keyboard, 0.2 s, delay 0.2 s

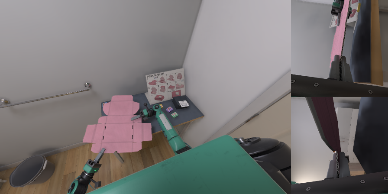R -100 663 404, -93 9 -35, 0 97 25, 2. L -276 703 194, 43 -13 89, 1 99 14, 2. Base. Camera 1556, 0 72 70, 100 0 0

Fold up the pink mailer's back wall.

R> a3 f8 w2 i5 q1 x2 L> a1 r1 w1 k9 q1 x2
